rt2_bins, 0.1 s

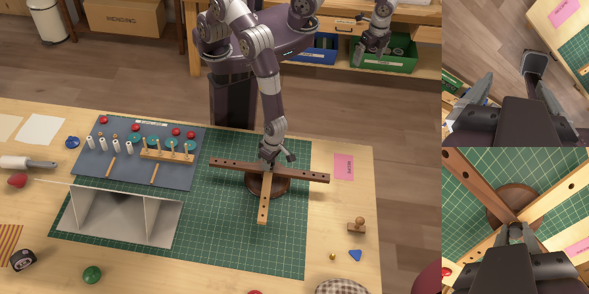R 439 -145 101, -1 0 -100, -44 90 0, 31. L 285 345 313, 0 0 -100, 0 -100 0, 94. Base. Camera 1168 -665 1311, -57 25 -78, 42 91 -1

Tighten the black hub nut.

0 128 128 128 129 129 127 141 128 128 128 128 128 128 0 128 128 128
